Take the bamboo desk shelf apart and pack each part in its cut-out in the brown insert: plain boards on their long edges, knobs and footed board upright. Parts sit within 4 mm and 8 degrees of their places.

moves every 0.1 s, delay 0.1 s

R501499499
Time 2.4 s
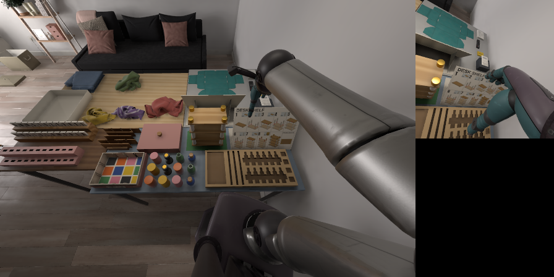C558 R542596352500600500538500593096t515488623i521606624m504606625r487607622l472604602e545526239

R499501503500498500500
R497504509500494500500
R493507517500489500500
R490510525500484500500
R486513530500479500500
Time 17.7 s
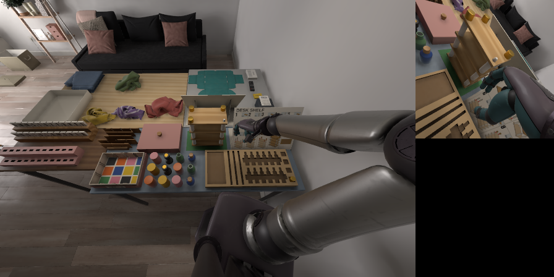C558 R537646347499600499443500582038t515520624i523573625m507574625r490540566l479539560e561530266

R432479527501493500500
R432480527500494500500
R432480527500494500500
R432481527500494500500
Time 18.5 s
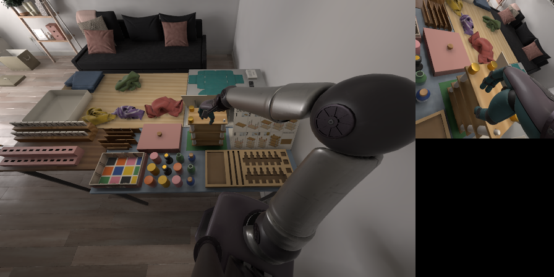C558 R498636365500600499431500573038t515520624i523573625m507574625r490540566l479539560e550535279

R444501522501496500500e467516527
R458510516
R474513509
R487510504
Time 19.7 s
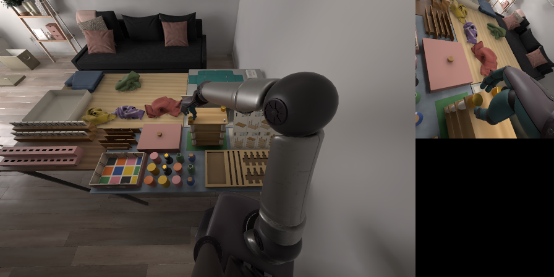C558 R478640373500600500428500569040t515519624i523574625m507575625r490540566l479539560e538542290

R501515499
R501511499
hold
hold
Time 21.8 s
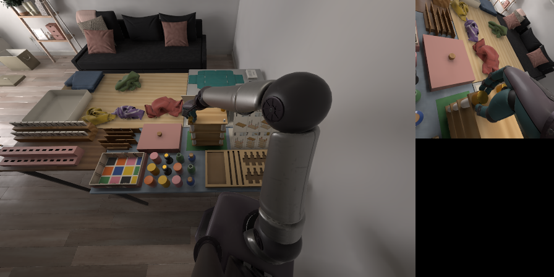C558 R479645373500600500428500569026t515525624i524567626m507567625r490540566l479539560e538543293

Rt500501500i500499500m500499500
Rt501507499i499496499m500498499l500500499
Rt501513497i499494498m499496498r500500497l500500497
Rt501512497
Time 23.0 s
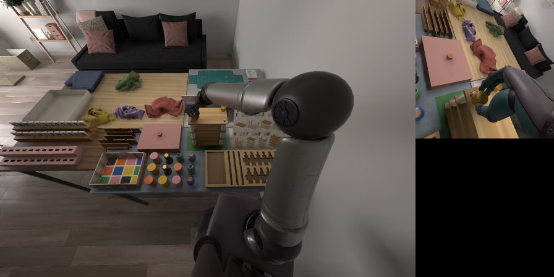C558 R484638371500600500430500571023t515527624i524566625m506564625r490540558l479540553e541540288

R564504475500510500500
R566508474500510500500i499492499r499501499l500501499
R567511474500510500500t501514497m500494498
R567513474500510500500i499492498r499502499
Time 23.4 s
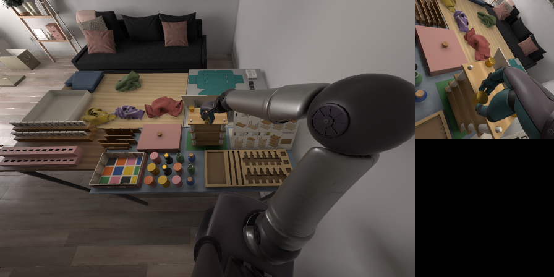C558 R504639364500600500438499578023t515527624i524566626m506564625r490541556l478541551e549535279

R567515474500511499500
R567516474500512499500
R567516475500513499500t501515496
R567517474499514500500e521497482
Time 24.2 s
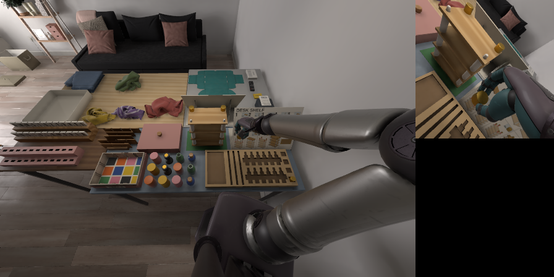C558 R544649350500600500461500592023t514527624i524565626m506564625r490543556l478542551e565533266

R566520474500521500500
R566520474500522500500
R565520475500523500500
R564520475500524499500
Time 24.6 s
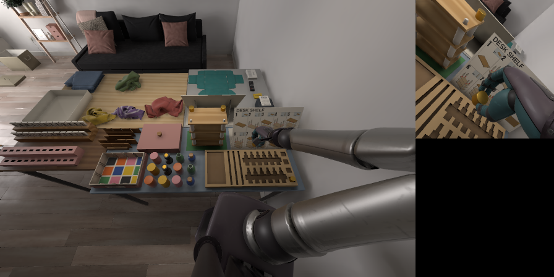C558 R563654342499600500485500599023t514527624i524565626m506564625r490543556l478542551e573533261

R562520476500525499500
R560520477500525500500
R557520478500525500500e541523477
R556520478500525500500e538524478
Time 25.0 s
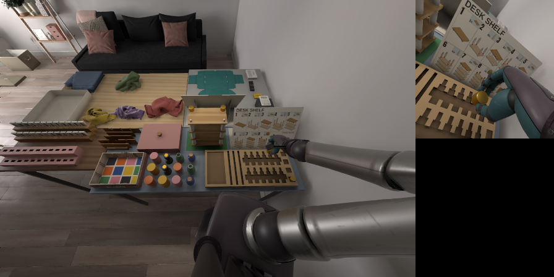C558 R582661335499600500512500599023t514527624i524565626m506564625r490543556l478542551e588539254

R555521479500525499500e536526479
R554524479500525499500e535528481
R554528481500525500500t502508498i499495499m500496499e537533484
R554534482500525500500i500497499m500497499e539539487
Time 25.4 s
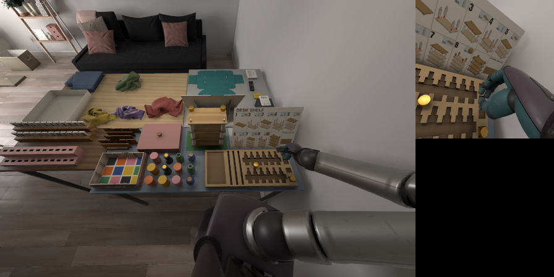C558 R600668328500600500539500592003t516541621i523558624m506559623r490543556l478542551e600547247

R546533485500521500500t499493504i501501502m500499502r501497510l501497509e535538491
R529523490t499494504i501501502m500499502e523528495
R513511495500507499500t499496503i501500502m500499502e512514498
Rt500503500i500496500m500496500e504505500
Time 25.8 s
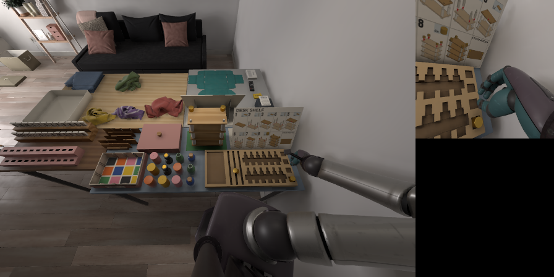C558 R612677324499600501558500582006t515536624i524558625m506557625r491540565l479539559e609558243

Rt500506500i500495500m500495500
Ri500494500m500495500
Rt500501500i500498500m500502500
R492499502500498498500t500484500i500515500m500518500
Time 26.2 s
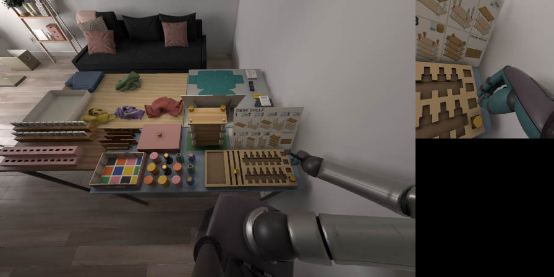C558 R614678324500600501559500581000t515541624i524553626m506552625r491540566l479539560e612559243

R481500506499496496500t500476500i501522500m500520500
R465501511497492492500t500479500i500520500m500520500
R450502516496489488500i500512500e503507541
R438503517495486485500e502510556
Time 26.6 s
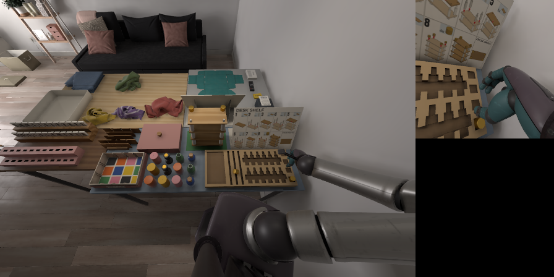C558 R608678326505600499554498584039t515519625i524573626m506573625r491540566l479539560e613560247

R430504517495484483500e498513569
R426505514495484483500e490516580
R424507511495484483500e482520587
R424509505495484483500e473524590
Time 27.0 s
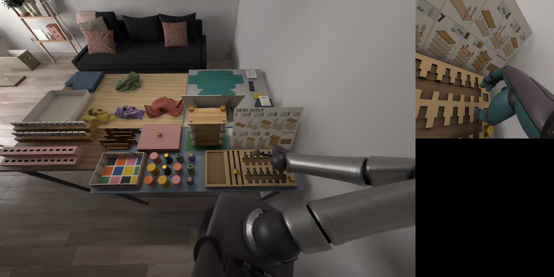C558 R587680332523597496539495592044t515517625i524576626m506576625r491540566l479539560e612563266

R424510499495484483500e463528592
R425511493495485484500e454532590
R425513487495485484500e443537588
R427515481495486485500e433542583
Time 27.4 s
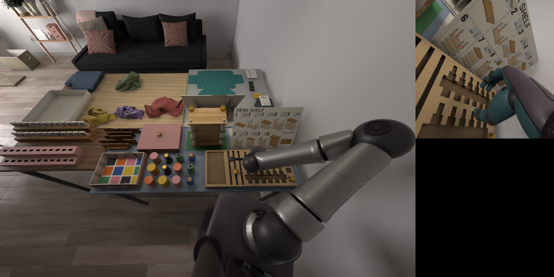C558 R568685331541591496521494598044t515517625i524576626m506576625r491540566l479539560e607574295

R429517477495487486500e425546575
R445514479496490489500
R466509486
hold
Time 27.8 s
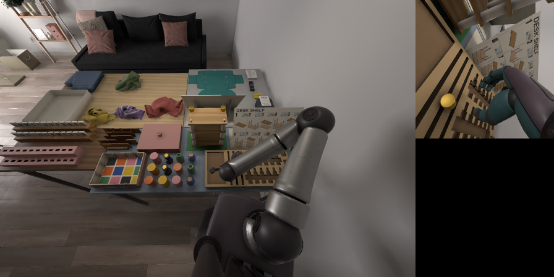C558 R548690325554584499508497600044t515517625i524576626m506576625r491540566l479539560e586587319

R496501497500499499500
hold
hold
hold
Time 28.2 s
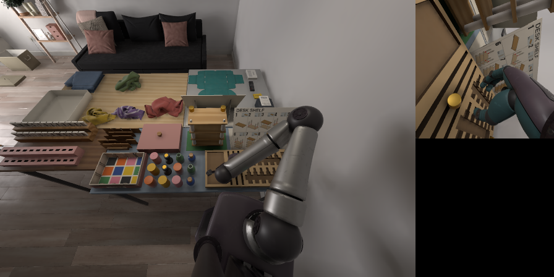C558 R546690324556583499506497600044t515517625i524576626m506576625r491540566l479539560e581590323

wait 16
Rt500507500i500494500m500495500
hold
Ri500493500m500495500
Rt500505500i500493500m500495500
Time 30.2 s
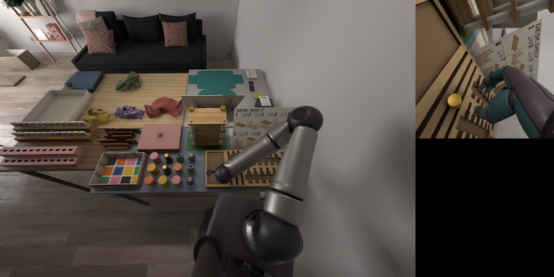C558 R546691324556583499506497600034t515523625i524571626m506572625r491540566l479539560e581590323

Rt500504500i500493500m500495500
Rt500504500i500493499m500495500
Rt500505500i500493499m500495500
Rt500505500i500494500m500495500
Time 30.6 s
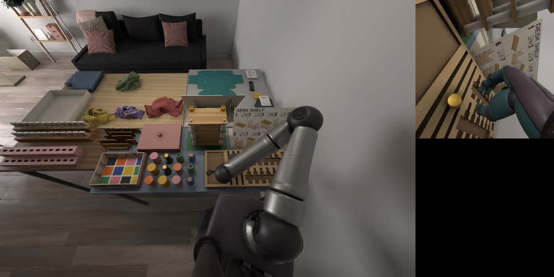C558 R546691324556583499506497600022t515527625i524563625m506567625r491540566l479539560e581590323

Rt500505500i500495500m500495500
Rt500505500i500495500m500495500
Rt500505500i500494500m500495500
Rt500505500m500495500
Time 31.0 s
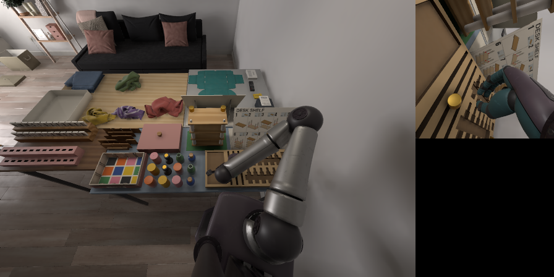C558 R546691324556583499506497600010t515533625i524556625m506560625r491540566l479539560e581590323

Rt500505500i499495500m500495500
Rt500505500m500495500
Rt499505500m500495500
Rt500502499i500498499m500499499
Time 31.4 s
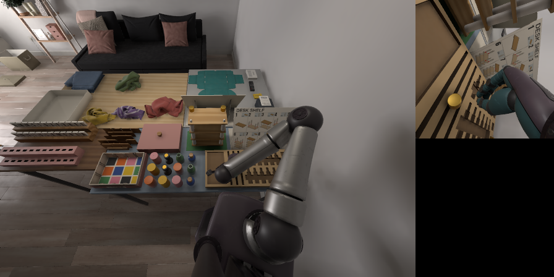C558 R546691324556583499506497600000t516539625i524551626m506554625r491540566l479539560e581590323

Rt500507498i499497499m500497499r499501499l500501499e493492500
Rt501511496i499495498m500496498r500500497l500500497e479479500
Rt501515494i498493497m499494497r500500497l501500497e466467499
Rt501505498i499497498m500498499r500500497l501501497e457461497
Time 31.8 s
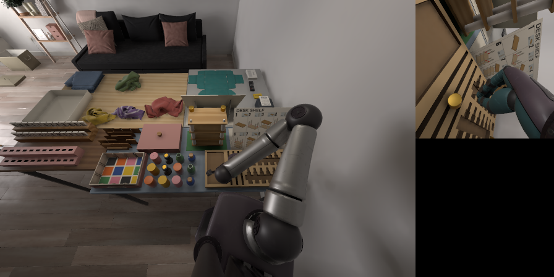C558 R546691324556583499506497600000t515543624i524550625m506552625r490540564l479539558e578588323

R500499498500500500500t501502499i499498499m500499500r500500497l501501497e453460495
Re451462492
Rr500501498l500501498e450465490
R501497499e453468487
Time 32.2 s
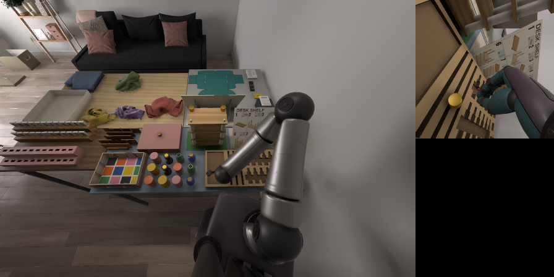C558 R546691324556583499506497600000t515542624i523551625m506551625r490540561l479540555e564576321

R501492500e464470485
R503486500501501500500l500500501e479471483
R511480502502504502500e498470478
R521476505504508504500e514469475
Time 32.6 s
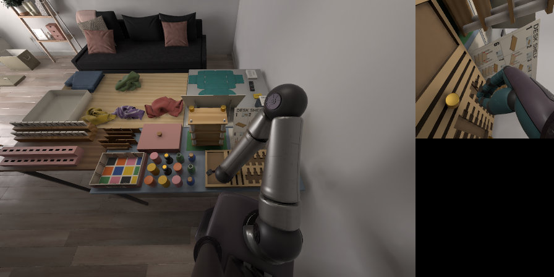C558 R547688324556583499506497600000t515542624i523551625m506551625r490541560l479541554e552566317

R534478509506513506500r500500501e528471473
R544483512508517508500
R551489514509520509500
R554493515510521510500
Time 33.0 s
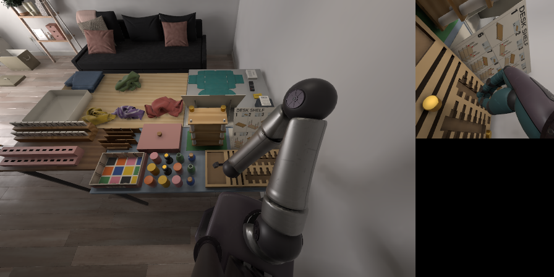C558 R557682328549587497521492598000t515542624i523551625m506551625r490541561l479541555e559557309

R555496514511522510500
R554498513511522511500
R554500511511522510500
R553501509510522510500
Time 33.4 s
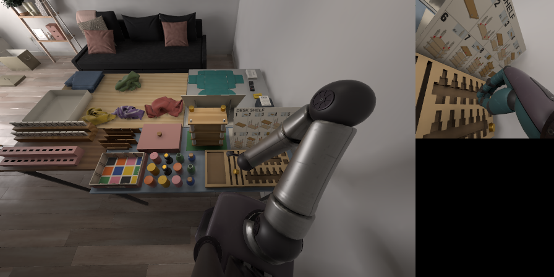C558 R573681333538592496545485588000t515542624i523551625m506551625r490541561l479541555e570553303

R552503506510522510500e533501485
R550504504510521510500
R548505500511521510500
R547506498511521510500
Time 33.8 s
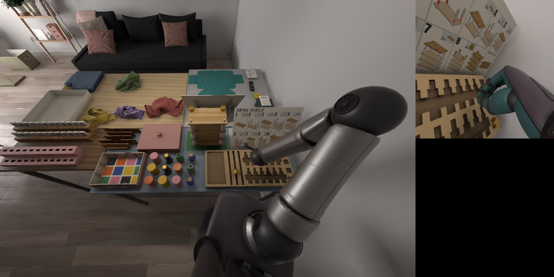C558 R589682335527596499566483573000t515542624i523551625m506551625r490541561l479541555e580553298

R545506494511522510500
R544507492511522510500
R542508488510522511500
R540510486510522511500e530508481
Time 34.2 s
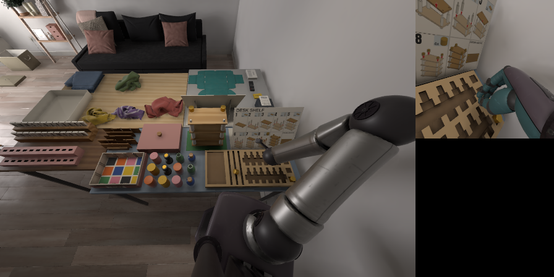C558 R603685335516599505583484553000t515542624i523551625m506551625r490541561l479541555e589555293

R539511483510522510500
R538512481510522510500
R538514480511522510500
R537517480510521510500
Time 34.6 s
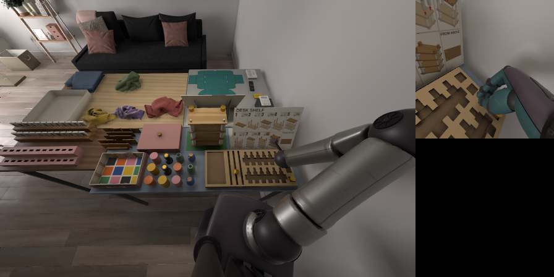C558 R615689330506599514595490530000t515542624i523551625m506551625r490541561l479541555e598557287

R535522481510520510500
R531525483509519509500
R523528486507514507500
R515527491505510504500
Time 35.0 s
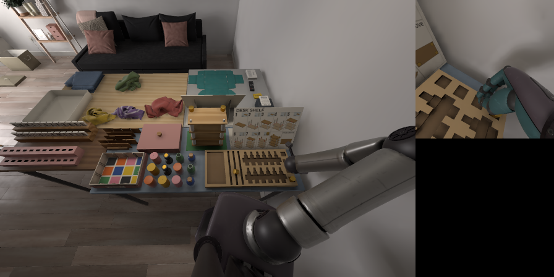C558 R621693325500597523600499507000t515542624i523551625m506551625r490541561l479541555e603560282

R507519494
R503510497
hold
hold
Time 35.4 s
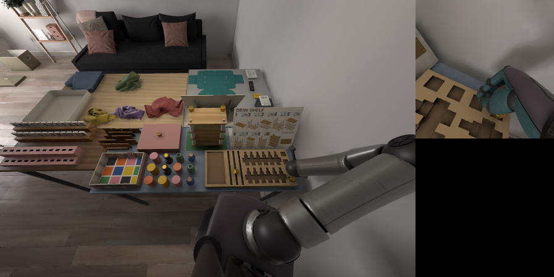C558 R626700323499596526600501501000t515542624i523551625m506551625r490541561l479541555e611568280

hold
hold
hold
R498500500
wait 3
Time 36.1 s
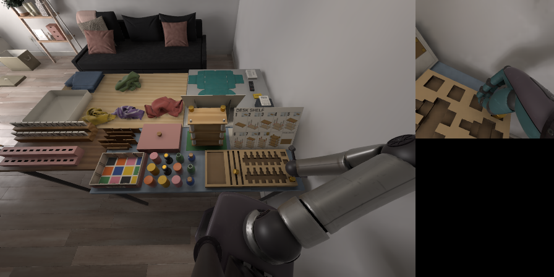C558 R623700324499596526600501501000t515542624i523551625m506551625r490541561l479541555e609567281

R498499499
R491495499500503499500t501500500i500501500m500503500e498498502
R482490499501508498500t500489501i502511501m500512501r500500502l500500501
R468484499502513497500t500479501i502520501m500519501l500500502
R458479498503518496500t500477500i501523500m500521500
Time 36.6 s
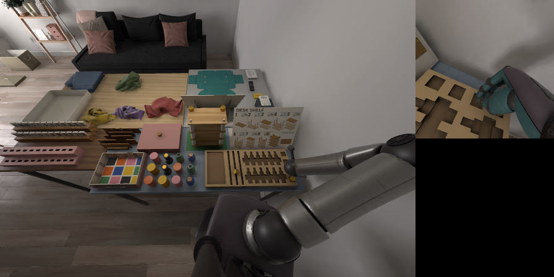C558 R622699324500596526600501499000t515542624i523551625m506553625r490541561l479541555e608567282

R449476497503521495500t500484500i499516500r499500502l500500502
R445475496503523495500i499508499
R443475496503524495500r500500502
R442477497503525495500r500500502l500499501e472501532
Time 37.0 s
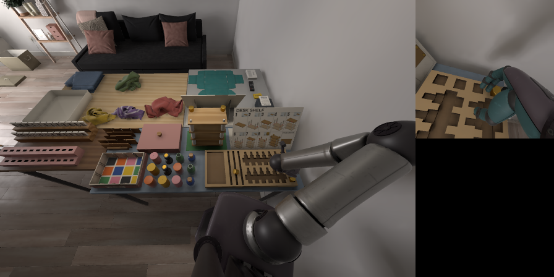C558 R607692323511595529597496477042t515518624i524575626m506575625r490541564l478541558e601564289

R442479497503525495500e473505533
R441482497503525495500r500499501e472509534
R441484498503525495500l501499501e471512535
R441487498503525494500
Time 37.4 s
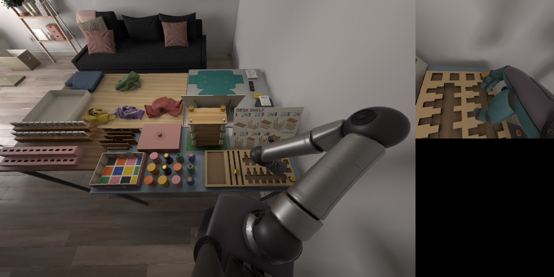C558 R597687322522593528589493454044t515517625i524576625m506576625r490541565l478540559e597567300

R441491498503525495500
R441494498504525495500
R442499498504525495500
R442503498504525495500
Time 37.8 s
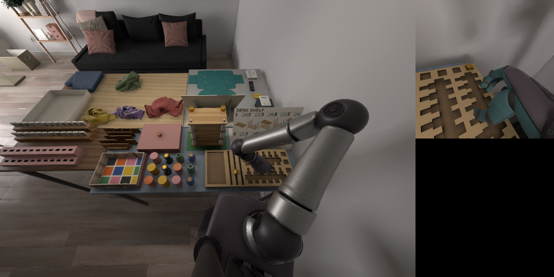C558 R576683322537590523570490429044t515517625i524576625m506576625r490540566l479539560e587572311

R443508498503525495500e467532531
R443513498503525495500e466536530
R444517498503525494500e466538528
R446521498504524495500
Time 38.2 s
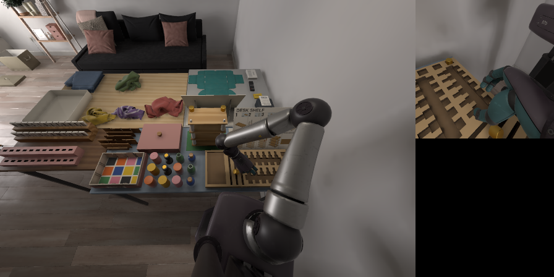C558 R558685321547587515547490412044t515517625i524576625m506576625r490540566l479539560e576581321

R451525498504524495500
R458528498504522495500
R472529498503518496500
R486528498502512498500
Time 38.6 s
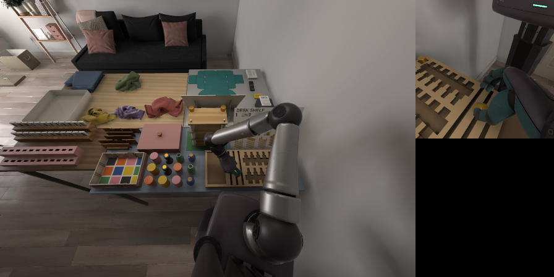C558 R543692320555583505521491403044t515517625i524576625m506576625r490540566l479539560e566593328

R496520499
R500511499
hold
hold
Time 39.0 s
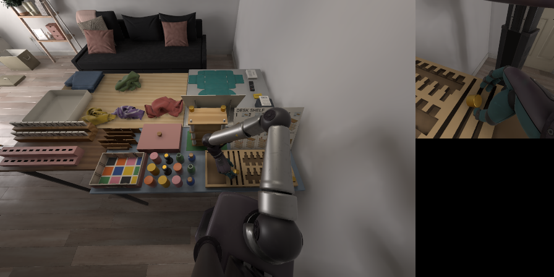C558 R539699320557582500511492401044t515517625i524576625m506576625r490540566l479539560e563599330

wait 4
R501499498
hold
hold
R501500499
hold
hold
R504505499500502499500
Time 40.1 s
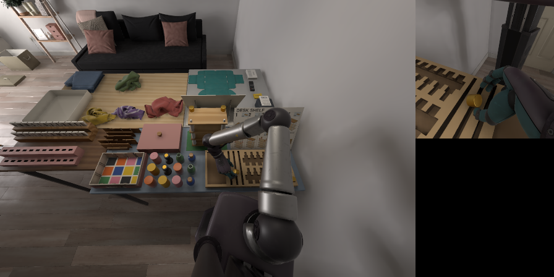C558 R539700320557582500511492401044t515517625i524576625m506576625r490540566l479539560e563599330

R507511499499502499500
R510515499499502499500
R510514499
R507510499
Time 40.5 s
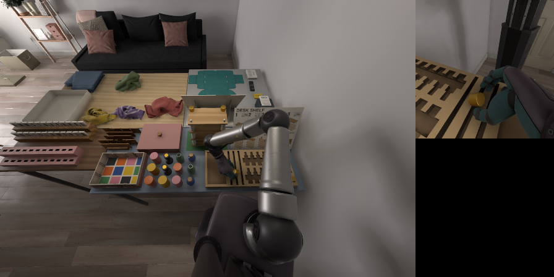C558 R541703320558582498509491401044t515517625i524576625m506576625r490540566l479539560e564602330

hold
hold
hold
hold
Rt500506500i500495500m500496500
